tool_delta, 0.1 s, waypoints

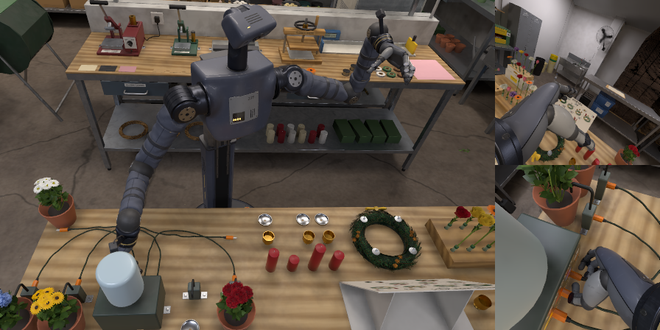R -318 1052 485, 46 79 -40, -88 46 -10, 16, tips 17 26 107, 17 69 108, 6 44 72, -10 40 63, -22 40 56. L 495 508 960, -46 40 -79, -80 20 56, 96, tips 15 12 123, 21 -106 124, 4 -106 125, -13 -107 122, -28 -104 102. Base. Camera 1114, 5 71 71, 100 -7 0

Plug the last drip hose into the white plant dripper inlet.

R478461486503493483501t500500500i500500500m500500502r500500503l500500503 L500500499 B500500501
